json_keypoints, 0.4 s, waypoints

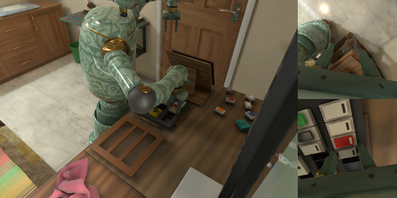R 380 -274 57, 0 0 -100, 82 -57 0, 45. L 380 319 242, 0 0 -100, 100 0 0, 57. Base. Camera 290 -1022 740, -4 77 -64, 100 4 -1
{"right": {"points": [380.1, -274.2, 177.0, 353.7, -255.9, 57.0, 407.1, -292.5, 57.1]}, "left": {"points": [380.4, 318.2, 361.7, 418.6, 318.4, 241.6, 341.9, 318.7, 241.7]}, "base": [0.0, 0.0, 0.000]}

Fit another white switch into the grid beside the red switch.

{"right": {"points": [379.9, -274.3, 177.0, 348.0, -252.0, 56.9, 412.8, -296.4, 57.1]}, "left": {"points": [380.6, 317.9, 361.1, 419.1, 318.9, 241.1, 342.3, 319.5, 241.1]}, "base": [0.0, 0.0, 0.001]}
